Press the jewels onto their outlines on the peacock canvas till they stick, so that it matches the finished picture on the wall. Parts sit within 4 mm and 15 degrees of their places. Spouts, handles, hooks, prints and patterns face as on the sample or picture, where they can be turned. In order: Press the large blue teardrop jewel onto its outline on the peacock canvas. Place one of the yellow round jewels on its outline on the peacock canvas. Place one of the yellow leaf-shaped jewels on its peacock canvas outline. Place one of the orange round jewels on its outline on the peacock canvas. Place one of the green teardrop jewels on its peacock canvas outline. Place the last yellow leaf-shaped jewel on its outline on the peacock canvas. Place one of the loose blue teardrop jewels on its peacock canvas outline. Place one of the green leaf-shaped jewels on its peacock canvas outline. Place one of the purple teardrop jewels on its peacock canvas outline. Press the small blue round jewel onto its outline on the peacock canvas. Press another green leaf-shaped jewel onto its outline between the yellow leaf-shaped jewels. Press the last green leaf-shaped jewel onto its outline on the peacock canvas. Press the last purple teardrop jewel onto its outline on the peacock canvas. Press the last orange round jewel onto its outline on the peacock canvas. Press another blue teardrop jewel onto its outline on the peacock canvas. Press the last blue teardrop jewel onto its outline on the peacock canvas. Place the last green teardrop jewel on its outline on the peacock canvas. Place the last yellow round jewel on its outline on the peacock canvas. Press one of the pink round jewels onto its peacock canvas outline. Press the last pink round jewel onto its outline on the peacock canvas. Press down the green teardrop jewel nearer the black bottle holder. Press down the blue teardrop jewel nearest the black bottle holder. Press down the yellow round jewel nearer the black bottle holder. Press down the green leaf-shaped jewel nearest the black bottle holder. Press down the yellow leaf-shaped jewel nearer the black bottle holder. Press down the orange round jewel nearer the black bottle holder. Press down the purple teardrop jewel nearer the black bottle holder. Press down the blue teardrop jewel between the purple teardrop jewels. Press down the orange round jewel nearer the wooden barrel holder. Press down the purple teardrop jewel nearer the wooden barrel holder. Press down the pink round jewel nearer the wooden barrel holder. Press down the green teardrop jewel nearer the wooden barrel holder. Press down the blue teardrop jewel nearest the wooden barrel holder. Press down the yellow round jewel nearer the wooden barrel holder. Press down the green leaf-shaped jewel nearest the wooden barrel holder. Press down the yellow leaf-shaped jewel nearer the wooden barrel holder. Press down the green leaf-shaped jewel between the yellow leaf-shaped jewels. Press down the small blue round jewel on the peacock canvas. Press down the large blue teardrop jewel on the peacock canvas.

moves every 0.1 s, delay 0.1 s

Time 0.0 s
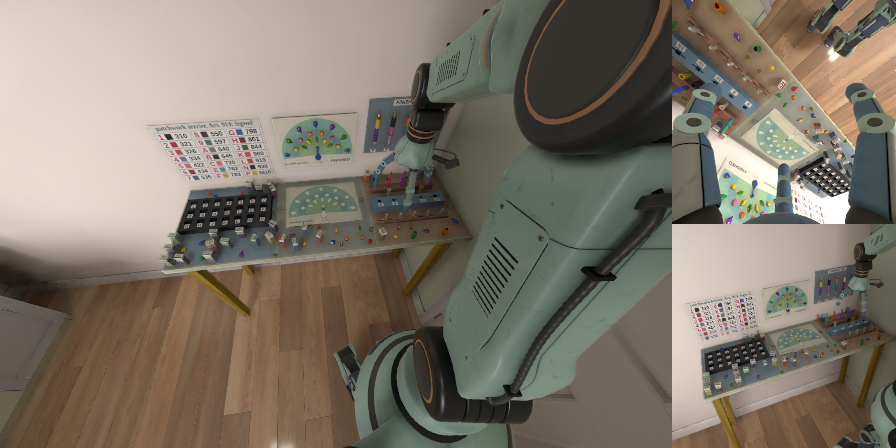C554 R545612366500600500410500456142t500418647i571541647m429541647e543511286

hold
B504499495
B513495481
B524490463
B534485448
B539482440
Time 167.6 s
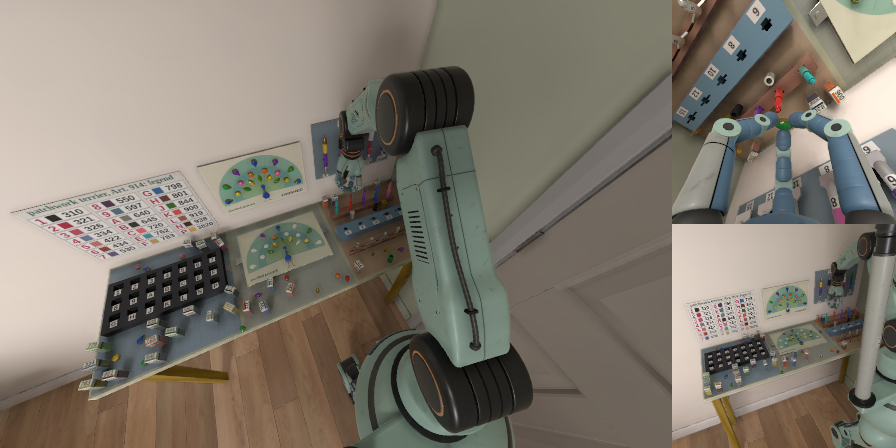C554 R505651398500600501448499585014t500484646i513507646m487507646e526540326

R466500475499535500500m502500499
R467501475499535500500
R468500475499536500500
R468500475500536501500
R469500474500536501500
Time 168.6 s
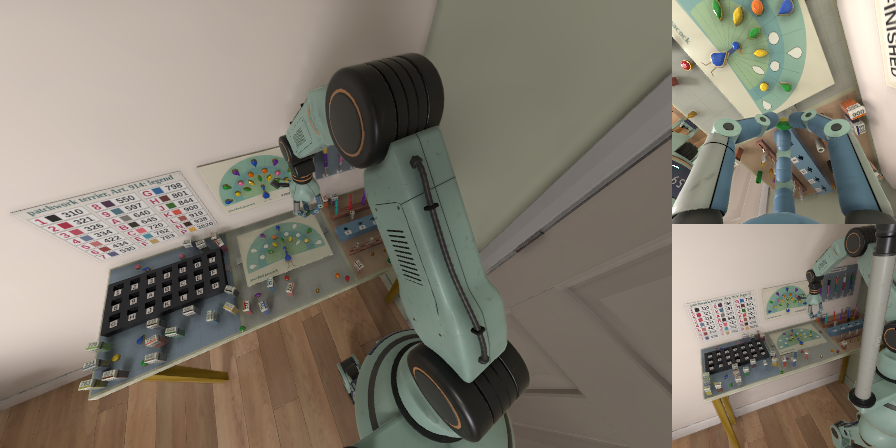C554 R471651370501600500567499574014t500484646i513507646m487507646e510535313

R479526481499523499500
R485539487499515500500
R491543492500510501500m501499500
R496539495501506501500
R499528497501504501500
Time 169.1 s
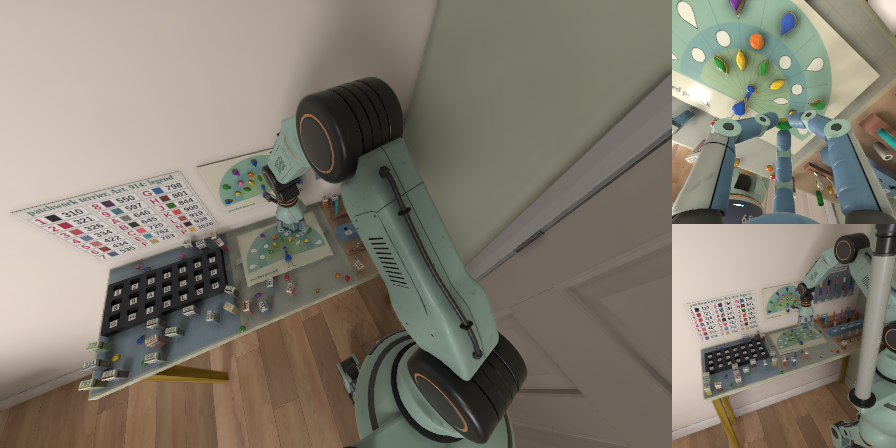C554 R463669362501600499588499547014t500484646i513507646m487507646e502544317

R500518498501503501500m502499499
R500510500t500502500
R500505500i499500500
hold
Rt500501499m502499499
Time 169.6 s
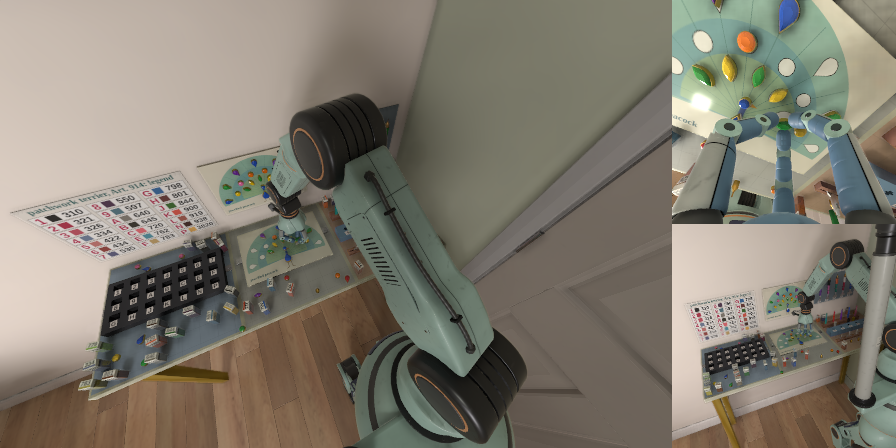C554 R463676361500600500590500544014t500485646i513507646m487507646e500547318

hold
hold
R500501500500502500500
R500503500500503500500
R499507500500502500500
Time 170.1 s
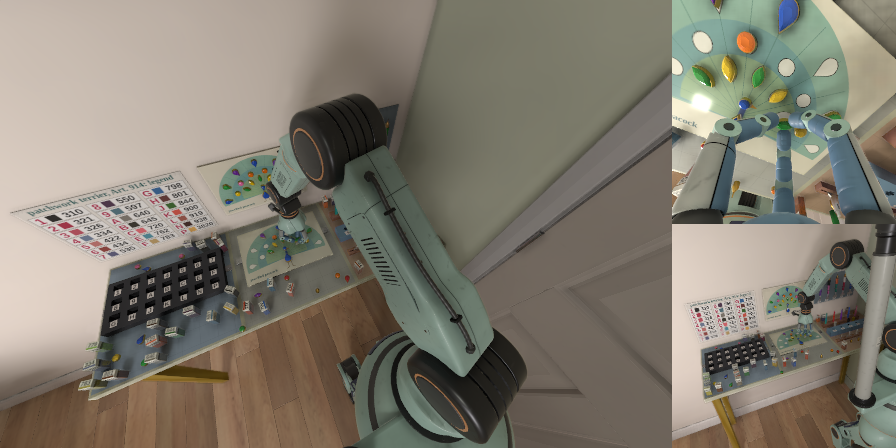C554 R463677361500600500591500542014t500485646i513507646m487507646e500547318

R499509500
R500508500
R501506500
R500503500
hold
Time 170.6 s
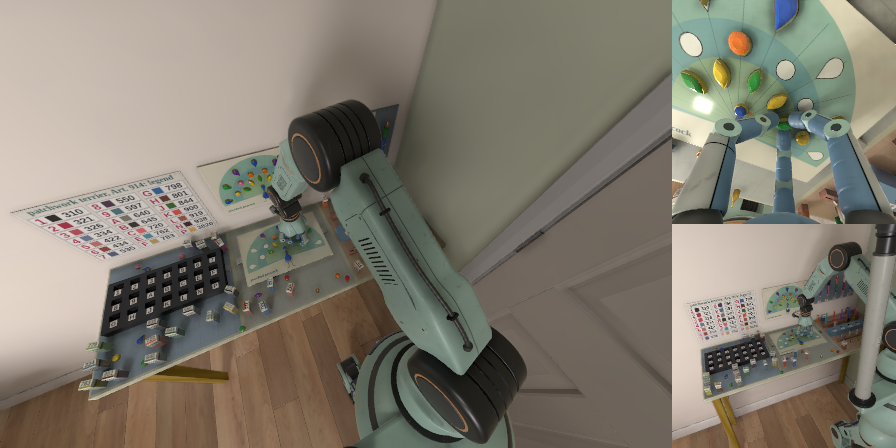C554 R463680361500600500591500542014t500485646i513507646m487507646e499549320

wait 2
R500500500i499500500m501500500
Rt500499500i501501500m499501500
R500499501
R500494500t500499500
R500490500
R500492500t500499500i501500500m499500500
R500496500i501501501m498501501
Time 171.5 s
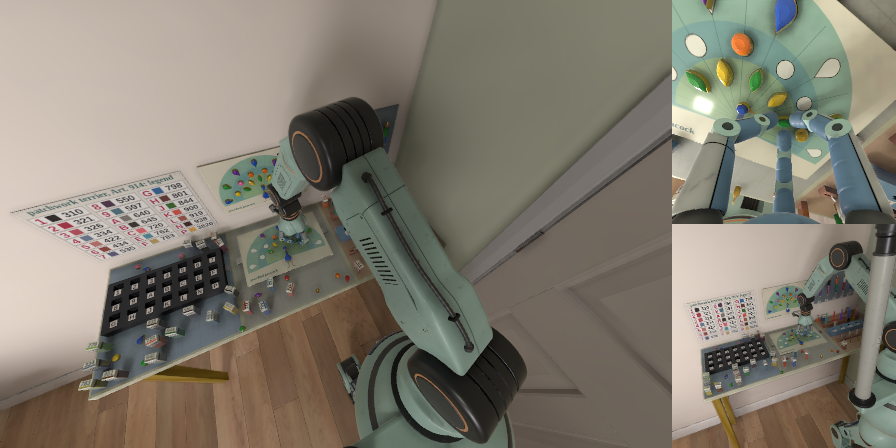C554 R462677362500600500591500542016t500484646i514508646m486508646e500547319

Rt500499501i502501501
Rt500499501
hold
Rt500499500
R500499500t500496500i503502500m496502500
R501493500
R505487499
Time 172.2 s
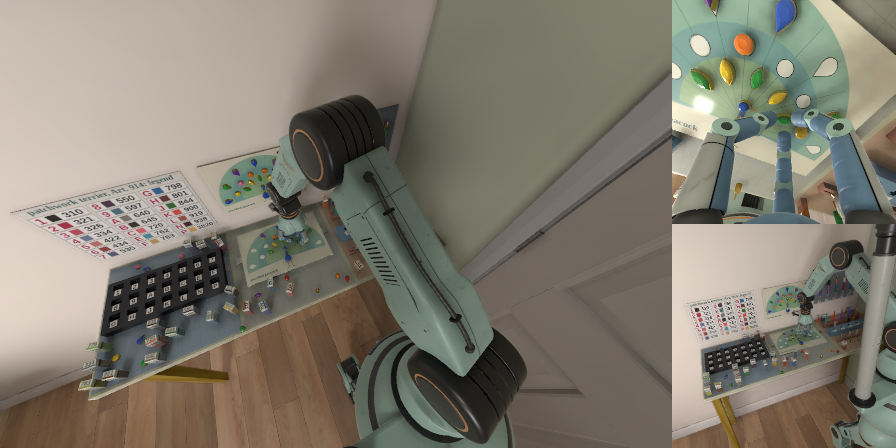C554 R462676361500600500591500542023t500480647i517510647m483510647e500546318

R519481498500498500500
R533477498500495500500
R547480496499493500500
R557488495499493500500
R561494495500492500500
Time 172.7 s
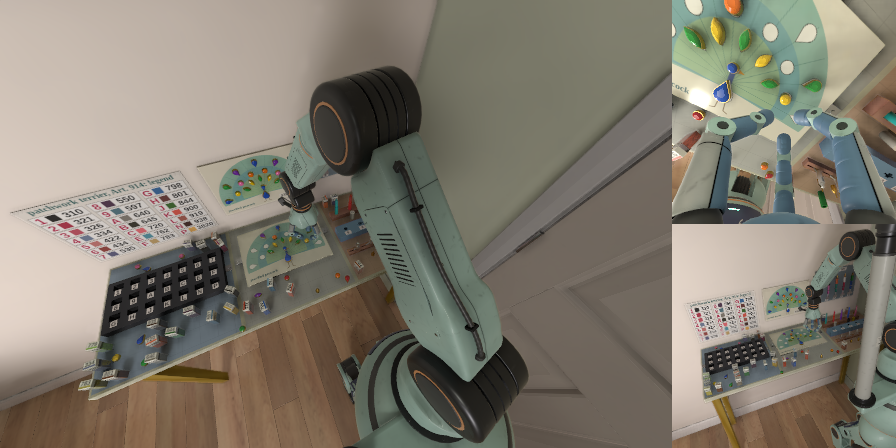C554 R483666360499600500587501550027t500478647i518511647m481511647e513534315

R562497495500492499500
R562499495500492499500
R562501495500492499500
R561501496500492499500
R563500495500491499500
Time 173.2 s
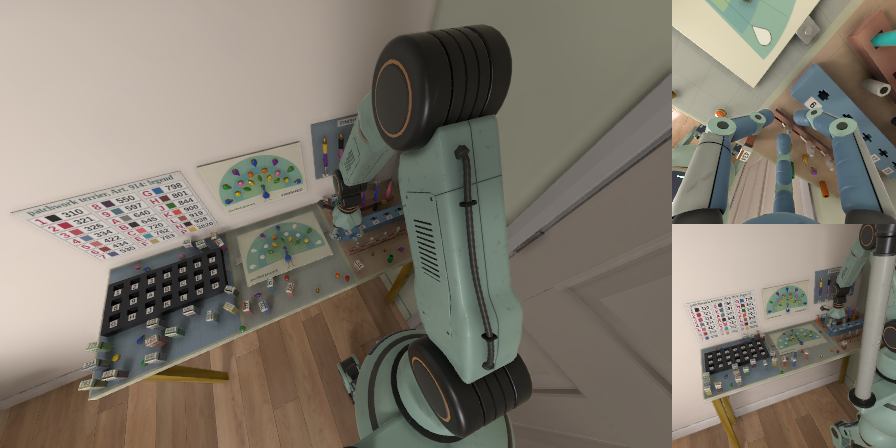C554 R517665358499600500578500563027t500478647i518511647m481511647e530527314

R563500495500491499500
R562501495500492499500
R559502496499492499500
R554504497500493499500
R544508497500494499500
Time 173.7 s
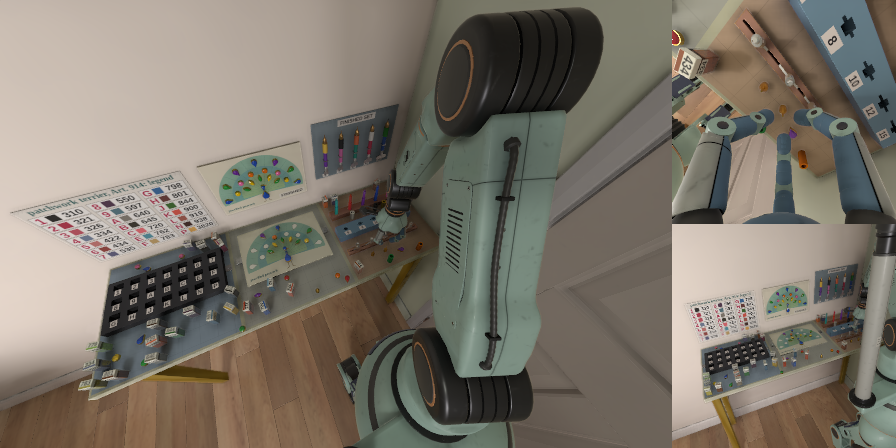C554 R548666356499600500568500573027t500478647i518511647m481511647e545526315

R532511498500495499500
R519511499
R508509500
R502506500
R500503500
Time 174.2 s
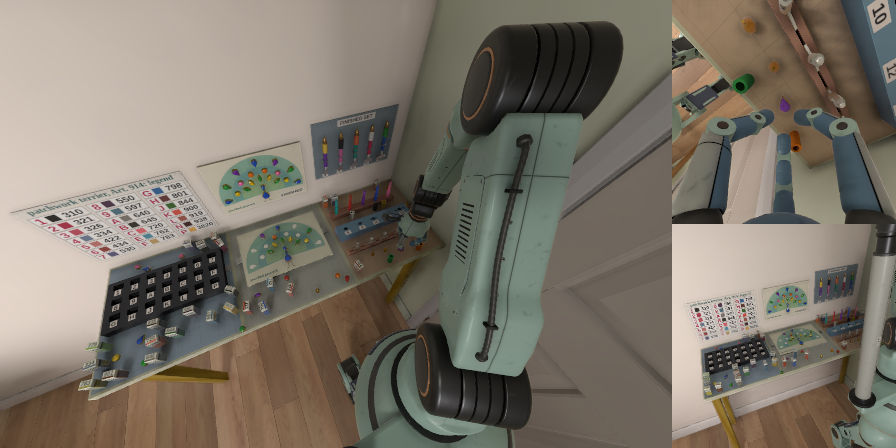C554 R560671356500600500564500577027t500478647i518511647m481511647e551529318

hold
hold
R500506501
R500513501
R500520501
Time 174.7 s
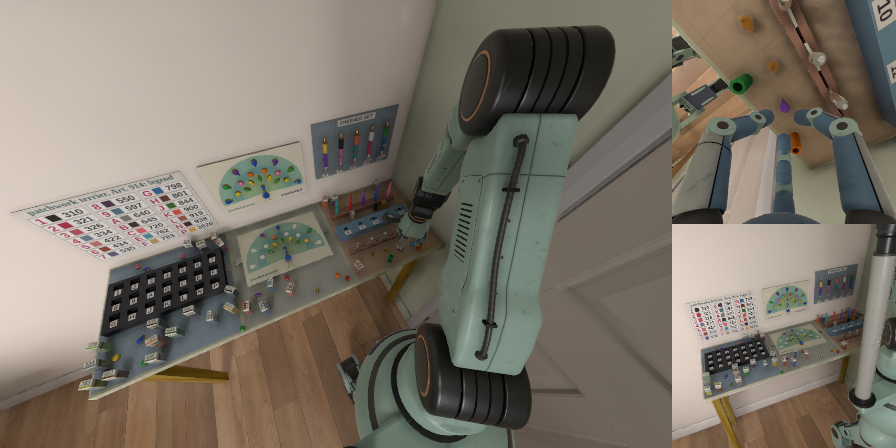C554 R560674356500600500564500577027t500478647i518511647m481511647e551531321

R500524501
R500519501
R500511500
R500505500
R500503500
